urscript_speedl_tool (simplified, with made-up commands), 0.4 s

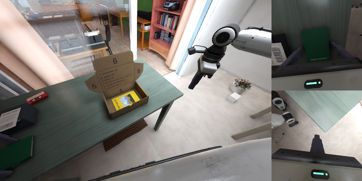R 314 368 354, 0 100 0, 39 0 92, 0. L -552 486 46, 0 100 0, 56 0 -83, 128. Base. Head -12 49. Camera 1300, 0 75 66, 100 0 0

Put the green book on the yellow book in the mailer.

right: speedl(in_tool([0.000, 0.000, 0.000, 0.00, 0.00, 0.00]), a=5)
right: rq_move(255)
left: speedl(in_tool([0.000, 0.001, 0.003, -0.01, 0.00, 0.00]), a=5)
left: rq_move(70)
set_base([0.000, 0.000, 0.000])
set_head([0.00, 0.00])
